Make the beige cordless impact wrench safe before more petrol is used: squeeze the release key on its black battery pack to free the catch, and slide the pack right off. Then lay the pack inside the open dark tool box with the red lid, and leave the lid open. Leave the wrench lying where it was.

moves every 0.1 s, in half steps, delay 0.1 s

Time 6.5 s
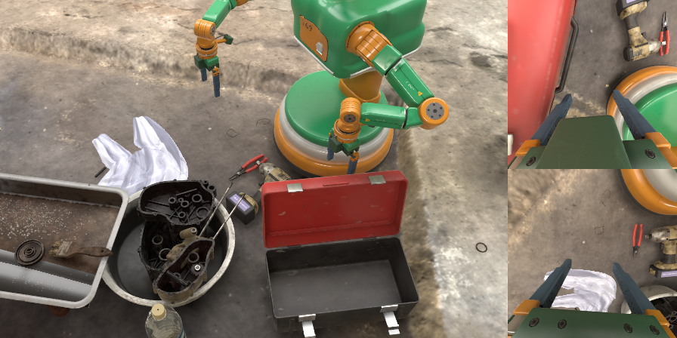C552 R463805574499600500552500415080e488743618 L563802483501600500448501585080e613741479

hold
L496502505502502503500
L478512522511506512500
L446524551526510529500
L409526576535514551500e510546543
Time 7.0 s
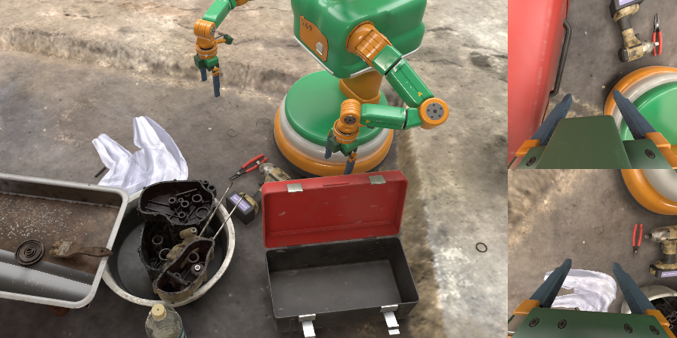C552 R463805574499600500552500415080e488743618 L559804486495600506451493587080e613742480

L379516586537516571500e511558560
L360500581532512585500e505560571
L359482560521502587500e500554573
L379472533509492577500e498546570
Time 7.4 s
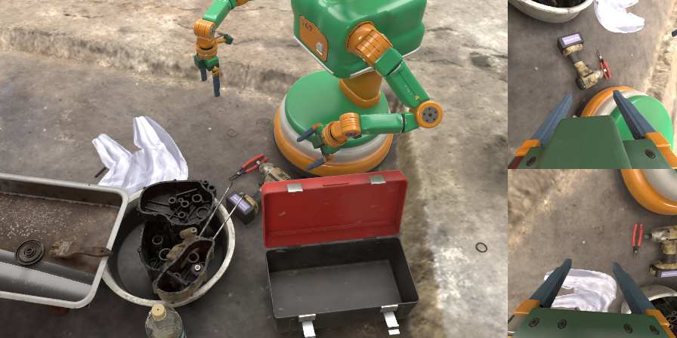C552 R463805574499600500552500415080e488743618 L534807503451581531474452584080e614752490

L411470513501486559500
L446480502498488538500
L478490501499494519500
hold
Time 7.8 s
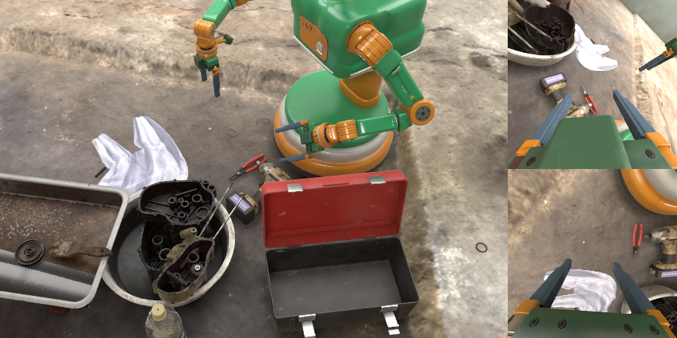C552 R463805574499600500552500415080e488743618 L518803505423558527487444582080e613760501

L500498500
hold
hold
R500506500e500506500 L502506499e501508502
R500518500e500518500 L502518499e501520502
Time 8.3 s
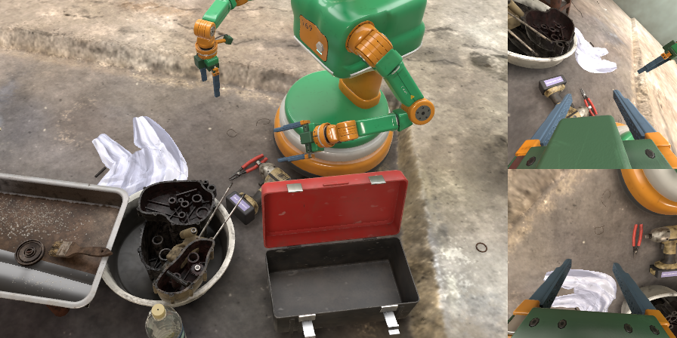C552 R463805574499600500552500415080e488743618 L518802505422557527487444582080e613760502

R501532502e501534502 L500534500e500534500
R501544502e501544502 L500546500e500542500
R500554500e502548499 L500554500e498546501
R502552499e501546497 L501552502e498544501
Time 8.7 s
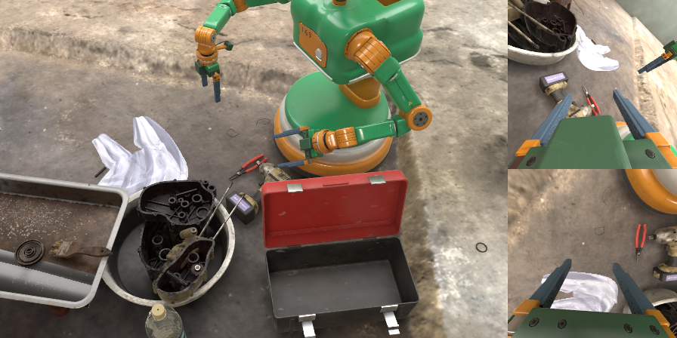C552 R463815574499600500552500415080e488752618 L518812505422557527487444582080e613769502

R502544499e500542500 L500544500e500542500
R500538500e500542500 L502538499e500542500
R500542500e500544500 L500542500e500544500
R500544500e500544500 L500544500e500544500
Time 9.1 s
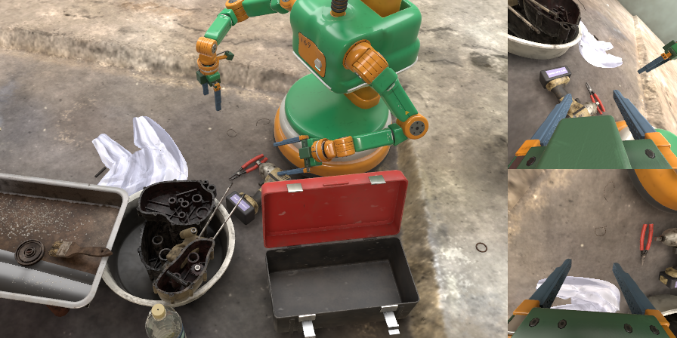C552 R463824574499600500552500415080e488761618 L518821505422557527487444582080e613777502

R500544500e500544500 L500546500e500544500
R500540500e500542500 L500540500e500542500
R500540500e500542500 L500540500e500542500
R500540500e500542500 L500540500e500542500
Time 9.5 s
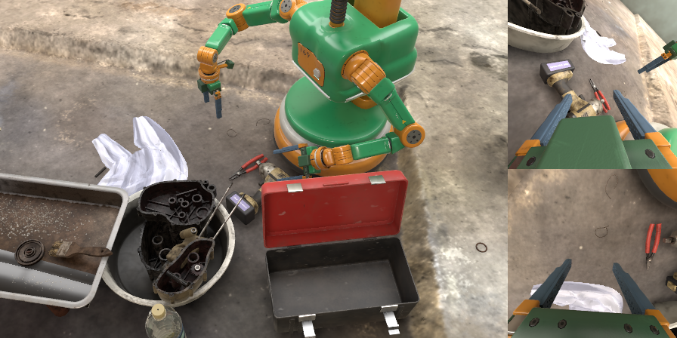C552 R463832574499600500552500415080e488768618 L518829505422557527487444582080e613784502

R500538500e500540500 L500538500e502542499
R500530500e498538501 L500530500e502540499
R500514500e498522501 L502516499e502526499
Le502508499
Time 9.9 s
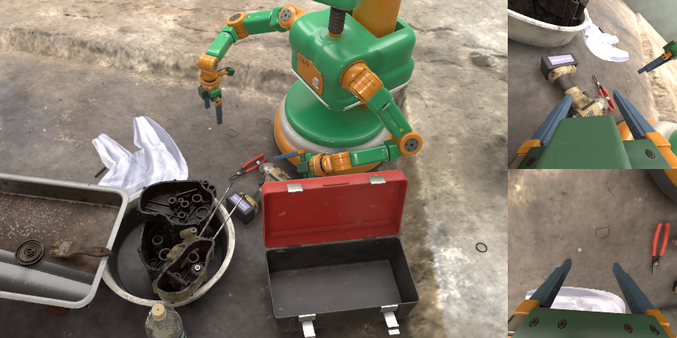C552 R463839574499600500552500415080e488776618 L518836505422557527487444582080e613793502

hold
hold
hold
R504506486497510499460 L493502492493500499460
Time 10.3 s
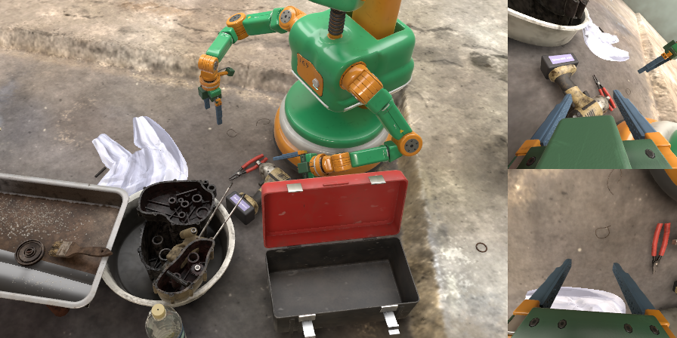C552 R463839574499600500552500415080e488777618 L518836505422557527487444582080e613794502

R505508472494522497460 L486502483486502499460
R507510459491532496460 L481502474478504498460
R509508454490536494477 L480504472476504498460
R509508451490538494500 L480504472476504498472
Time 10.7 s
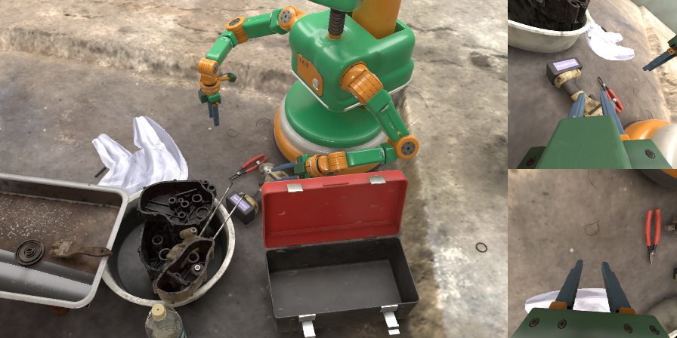C552 R464841567501600495537495407026e487779616 L515836501424561522488453588018e611795501

R510506448490538494500 L481504474476504498500
R510506448489538492500 L481504474473504497500
R513504449489536492500 L482502476473504497500
R513502449489536492500 L484502479476504498500
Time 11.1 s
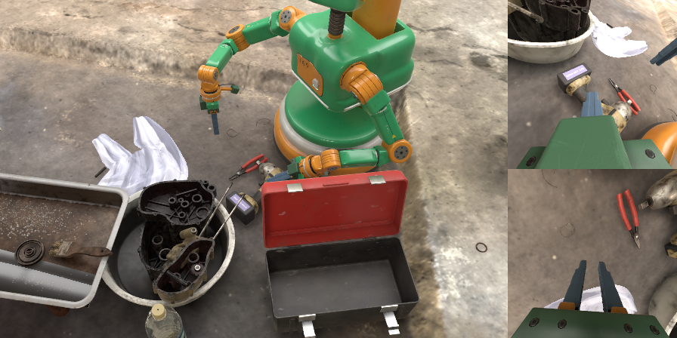C552 R466842557504599487510487401023e487783610 L511837496426566513490471595000e606798499

R515500448490538490500 L485502481476504498500
R515502448490538490500 L487504480475506496500
R514502447490536490500 L488502482475506496500
R515502446490536490500 L489502484476506495500
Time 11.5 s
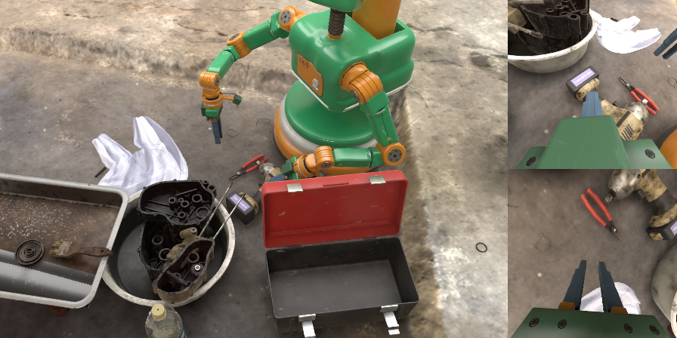C552 R469842546507598479482481404023e488786605 L508838492428569504494488599000e601800498

R517502445490536487500 L489502485476506495500
R517504445490536487500 L491502484476506493500
R516506443492536486500 L494500485476504493500
R518508442492536486500 L494500485476504493500
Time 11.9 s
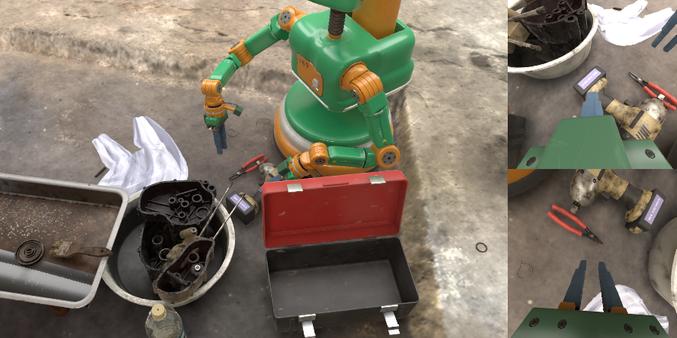C552 R472843534509595471456478413023e489789598 L506838488431572495498506600000e597801497

R517510440491536484500 L495498482476506493500
R518512437491536484500 L496498481476506490500
R518514437491534484500 L497496479478506489500
R518516437493534483500 L495494475478506489500
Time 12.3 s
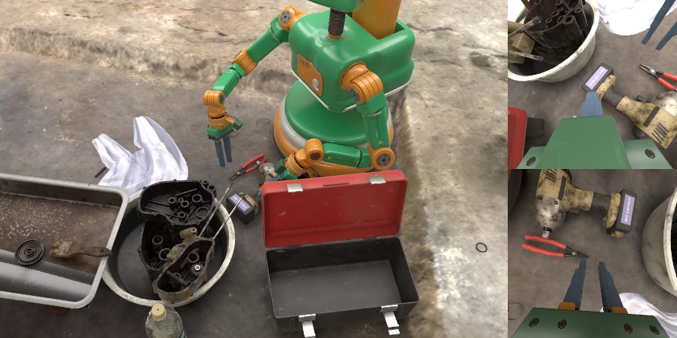C552 R476846522512592463432481429023e492792590 L505838485435575485503523597000e594802497

R518520437492534482500 L495492471479506487500
R515520441493530483500 L497492470482504487500
R513520449495524487500 L497494470484502488500
R510514460495518491500 L496494477488502491500
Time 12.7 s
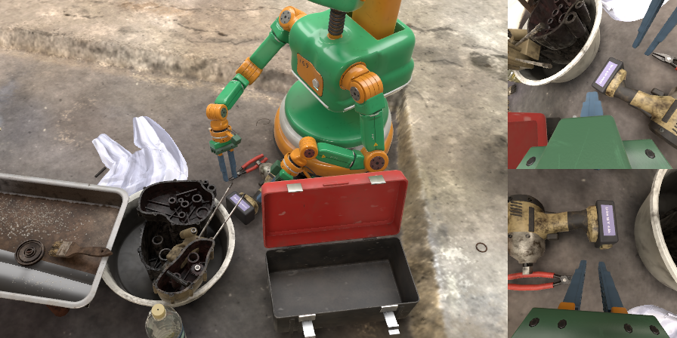C552 R480850509515589457416488447023e496793580 L504837478441577476509536593000e589802493

R506512474496514493500 L496494481492502493500
R503508485497510495500 L499496489
R501504490 L499498494497500499500
hold
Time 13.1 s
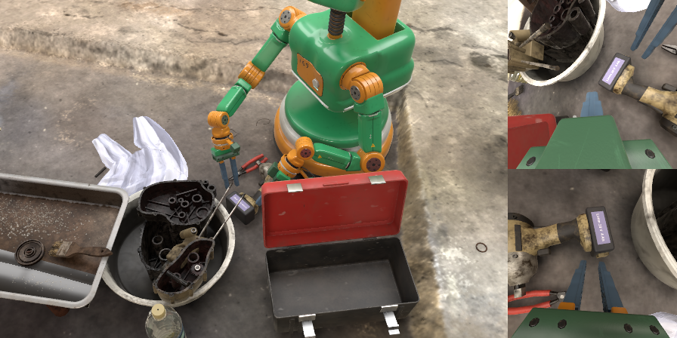C552 R481852504516587453411492455023e498793575 L503836475445579473512540591000e586802491

hold
hold
R500508500500502500500 L495518496492506493500
R499516498501506497500 L490538490484510488500
R498520497501508497500 L485552485478514485500
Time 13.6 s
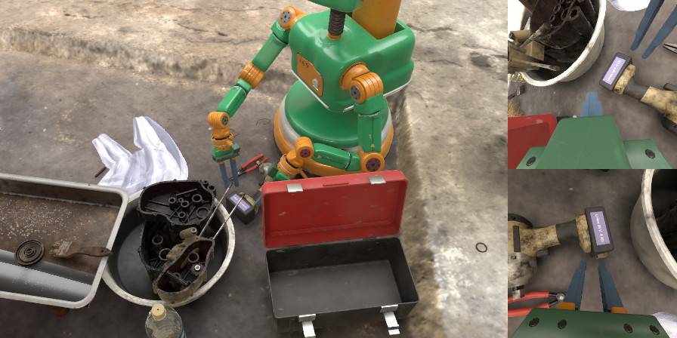C552 R481853503515587453411492455023e498793574 L503837475445579472514542590000e585802491

R495522496501508497500 L484556484475516484500
R495522496501508497500 L482556485476516481500
R497520495501508497500 L482552487476516481500
R501516493501506497500 L481542490480514484500
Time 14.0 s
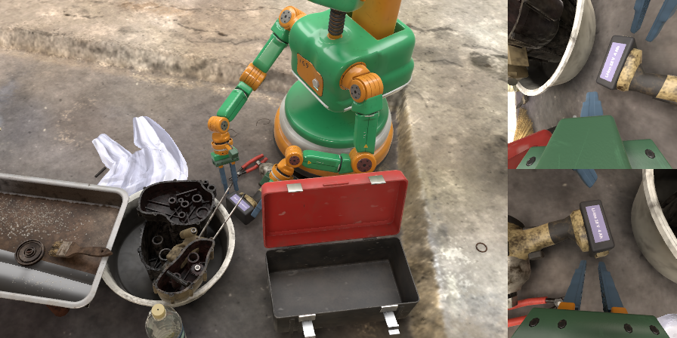C552 R480857502515587453408495460023e499792571 L500849471452580464528553580000e579802491

R504512491501506497500 L483530494483512486500
R508506489 L485514502489508492500
R509502488 L487504510
R513498486 L489500513500500500500
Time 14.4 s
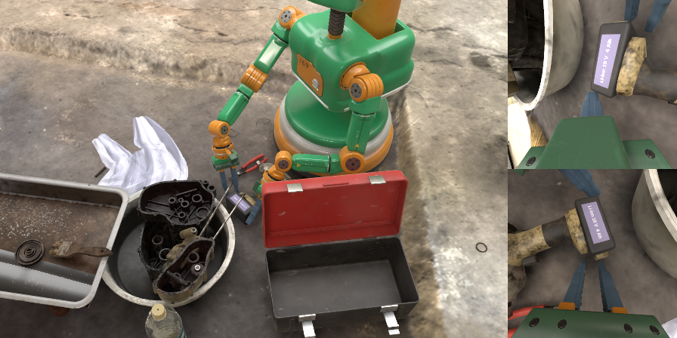C552 R481860501515587453407497464023e500790567 L496855470456580458540559570000e572803493

R515498485 L490500510
R514498488
L493498508
hold
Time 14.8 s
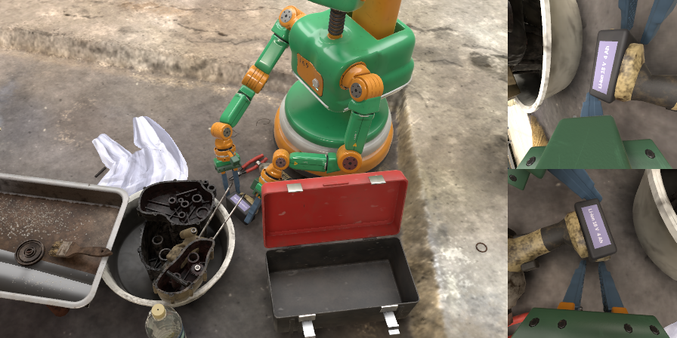C552 R482861499514588454407496465023e501789565 L495856471457580458540559570000e571803494

hold
R513496490497502495500 L490500510
R516496488498508492500 L487500514
R517498486498510492500 L485500518
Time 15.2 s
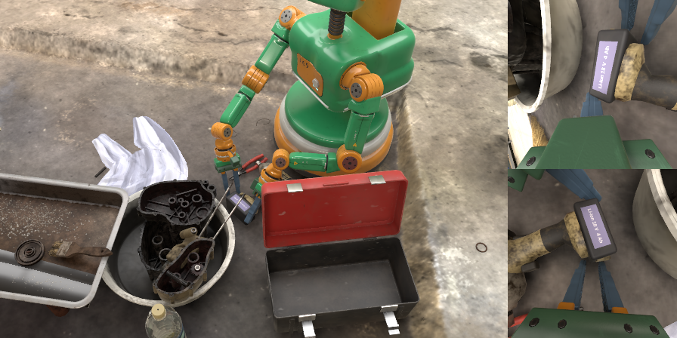C552 R482861499514588455406498467024e501789565 L495856471457580457540559570000e571803494

R519498485498510492500
R519498485497508490500
R519498485497506490500
R519498485495506491500
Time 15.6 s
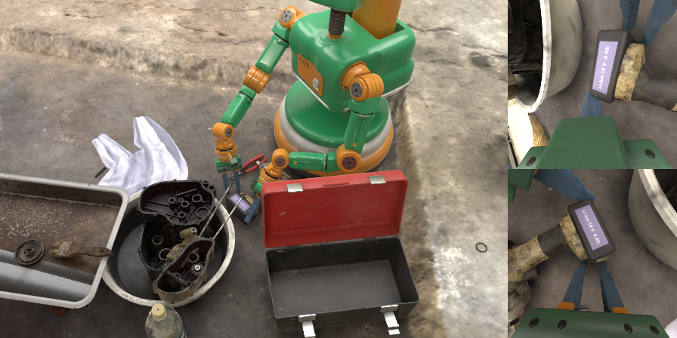C552 R483861499513588455403502476024e502789565 L495855471458580457540559570000e570803494

R519498485495506491500
R519496485495506491500
R519496485495504491500 L486500519
R518496483495504491500
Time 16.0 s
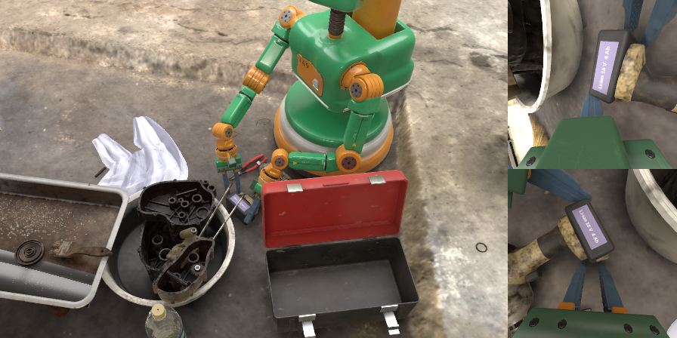C552 R483861499513588455402505481023e502790565 L495855471458580457540559570000e570803494

R518496483495504491500
R520494482493506492500
R520494482493506492500
R520494482493506492500
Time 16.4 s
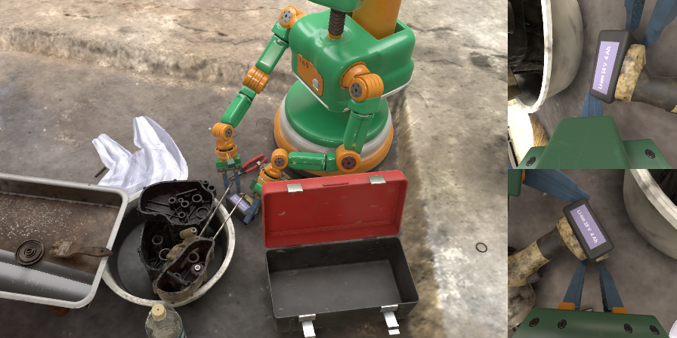C552 R483861499513589455401507485023e502790565 L494855471458580457540559570000e570803494

R519494480495506491500
R519494480495508491500 L487502521
R519494480492508491500
R519492480492508491500
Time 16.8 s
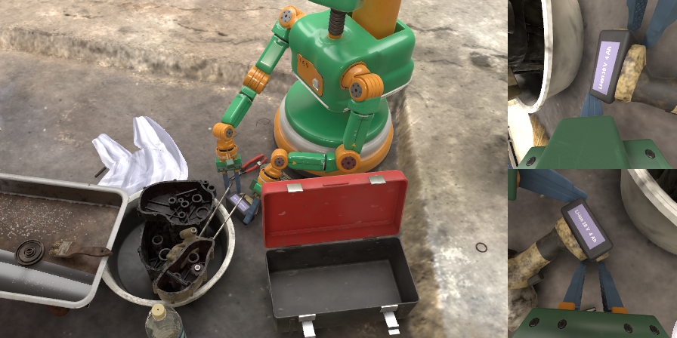C552 R483861500512589456401509489023e502790565 L494855470458580457540559570000e570803494

R516492480494508490500
R515492478494510490500 L488502520
R513490479491512489500
R512490477491512489500
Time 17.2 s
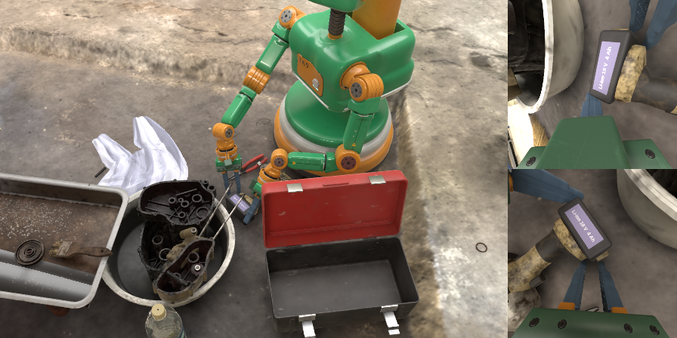C552 R483861500513589457401512495023e502789565 L494855470458580457540559570000e570803494

R512488477
R512488477492506493500
hold
L491502521
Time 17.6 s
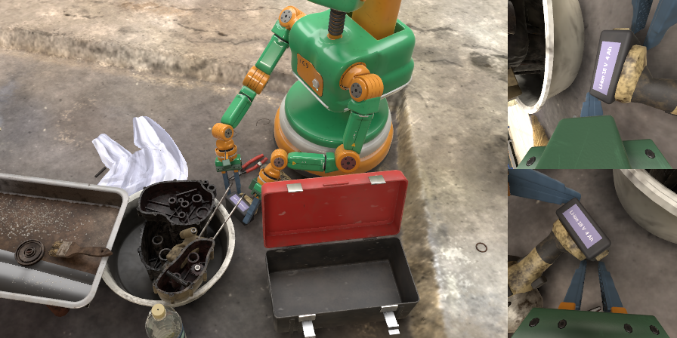C552 R483861500514589457401515499022e502789565 L494855470458580457540559570000e570803494

hold
R511488475489502497500
R511488478488494502500
R509490479487484505500
R509490479486478508500
R510490481488480507500
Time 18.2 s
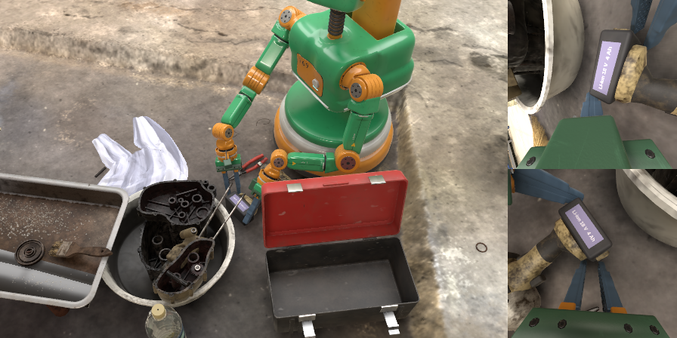C552 R483861500514589457401512493022e502789565 L494855470457580457540559570000e569803494

R511492482489488504500
hold
L493502520
hold
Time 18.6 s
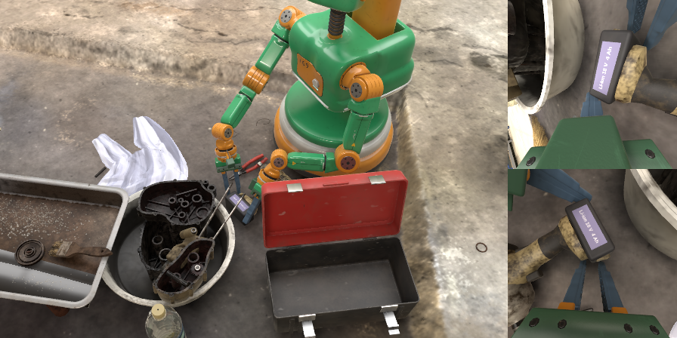C552 R483861499514588455402507483023e502789565 L494855470457580457540559570000e569803494

hold
R514494483 L491502521
R515494482 L490502524
L489502525
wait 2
R517494481494502497500
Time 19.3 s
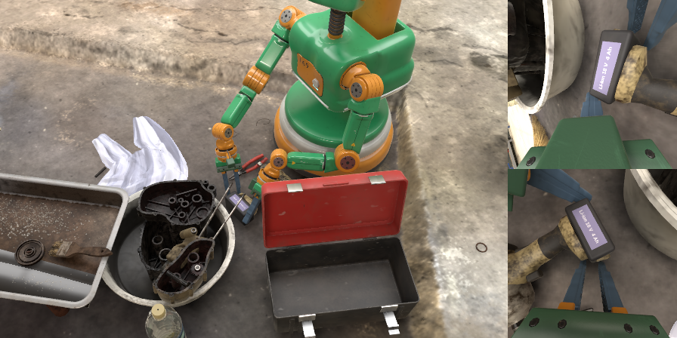C552 R483861499513589455402507484023e502789565 L494855470458579456540559570000e569803495

R517494481494504494500
R500500500500500500500 L500500500500500500510
L500500500500500500505
hold
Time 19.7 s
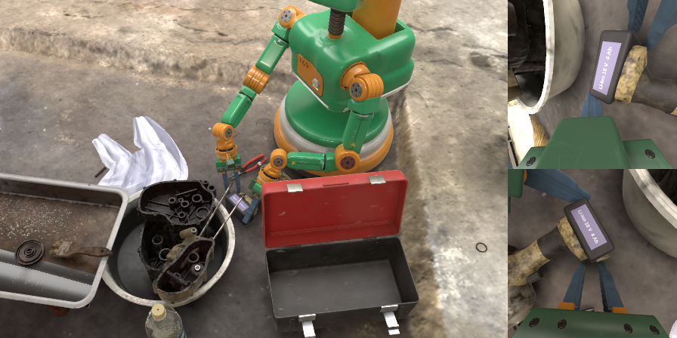C552 R483861500512589456401507485023e502789565 L494855470458579456540560570001e569803494

hold
hold
R505496497497498499500 L497498504
R503490501490486503500 L504498507504506503500
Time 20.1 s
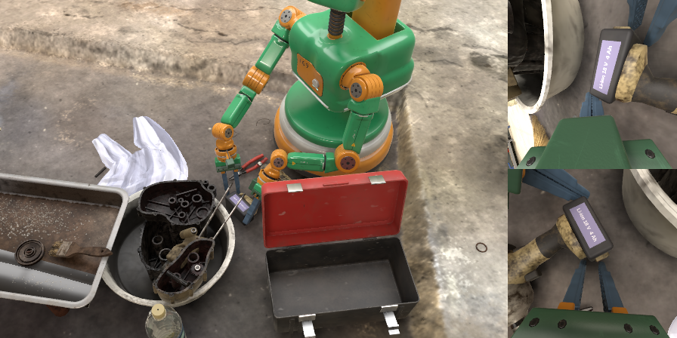C552 R482861500512589456401506485023e502789565 L494856470458580456540559570000e569803494

R502482503486476508500 L510496510504512503500
R502478503487474510500 L509496511
R503480501493478508500 L501498506501504502500
R504486495497486506500 L495500507
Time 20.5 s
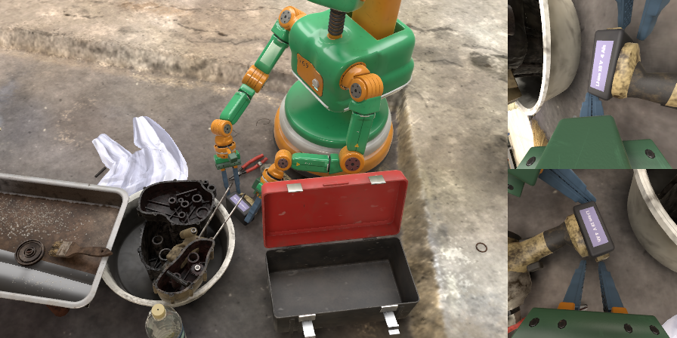C552 R482858500514587452404499471023e501792570 L495855471455580460543559568000e573803493

R509494491 L492500511
R513496486 L489500513
R515498485 L486500517
R514498483496502497500 L486500519
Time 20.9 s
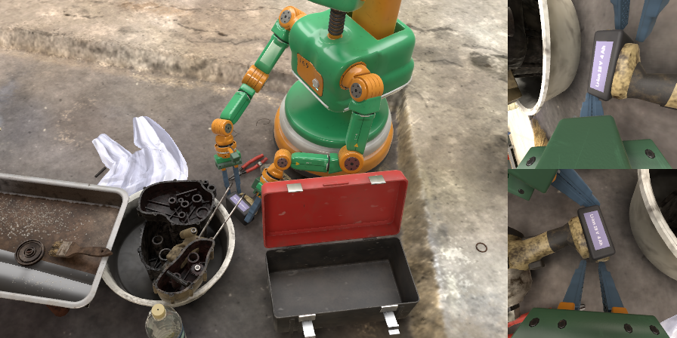C552 R483857500513587453406497467023e501792570 L495855471455580459543559568000e572803493

R517498481495502496500 L484500520
R517496481495500496500 L482500521504502503500
R500500500500500500500 L500500500500500500500
hold
